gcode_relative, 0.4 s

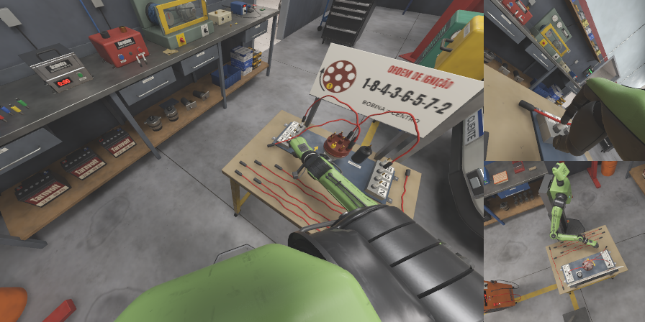R 491 -398 94, 47 -22 -85, 88 6 47, 11, tips 15 28 125, 15 64 126, 7 43 75, -10 40 66. Base. Head -18 56. Camera 108 -24 699, 54 -17 -83, -31 -95 0

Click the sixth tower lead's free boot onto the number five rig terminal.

G91 G1 X5.9 Y2.8 Z-3.7 A0.0 B0.6 C0.0 S10.6
M100 (base) -3.9 0.0 2.7
